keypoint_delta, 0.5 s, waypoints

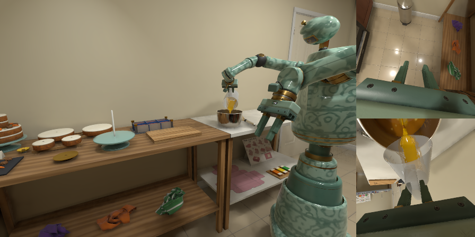R 413 89 1320, 34 59 73, -91 0 42, 22. L 279 183 524, -49 85 -19, -36 0 93, 36. Base. Camera 1222, -1 22 97, 100 3 0

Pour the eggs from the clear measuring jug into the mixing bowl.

R487515472488476523528476505 L500500500 B500500500
